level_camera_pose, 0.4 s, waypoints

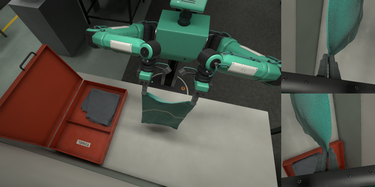R -6 632 327, -14 87 -48, -23 -50 -84, 4. L 223 628 265, -13 87 -48, 23 50 83, 4. Base. Camera 1944, -3 89 45, 100 4 0
R498658332486587452477450416004 L556657316487587452523550583004 B500500500

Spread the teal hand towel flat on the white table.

R498658332486587452477450416000 L555657317487587451523550583000 B515409500
